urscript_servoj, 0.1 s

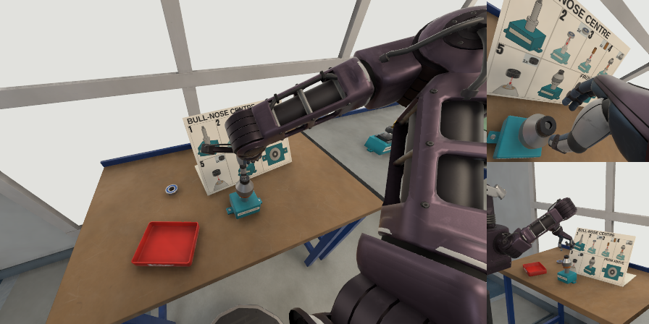R joints 138 40 -130 132 77 -76 114, 438 -155 202, 0 0 -100, 89 -45 0, 44, tips 12 11 104, 20 68 105, 5 68 105, -9 34 55, -18 33 50. Torso joints 618. Base. Camera 128 -33 526, 69 -26 -67, -36 -93 0
servoj([2.4048, 0.6959, -2.2714, 2.3019, 1.3443, -1.3220, 1.9845])
rq_move(115)
set_thumb([0.012, 0.011, 0.104])
set_index([0.020, 0.068, 0.105])
set_middle([0.005, 0.068, 0.105])
set_ring([-0.009, 0.034, 0.055])
set_little([-0.018, 0.033, 0.050])
set_torso([0.618])
set_base([0.000, 0.000, 0.0000])

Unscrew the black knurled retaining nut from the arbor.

servoj([2.3901, 0.5866, -2.3494, 2.2904, 1.3537, -1.3222, 2.2098])
rq_move(114)
set_index([0.020, 0.067, 0.105])
set_torso([0.619])
set_base([0.000, 0.000, -0.0001])
